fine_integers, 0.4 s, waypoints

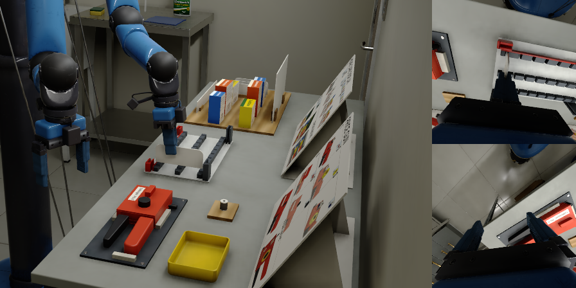R 281 -558 125, 0 -1 -100, 48 88 0, 94. L 432 -228 70, 14 -1 -99, 4 100 0, 2. Base. Camera 805 -1631 683, -17 91 -38, 98 20 6
28128,-55762,12518,7779,30409,-74,9400,43205,-22791,6995,537,29994,-71,170,0,0,0

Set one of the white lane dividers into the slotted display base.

28132,-55748,12524,7779,30410,-76,9400,43128,-22883,6639,436,29444,-54,0,0,-4,-4
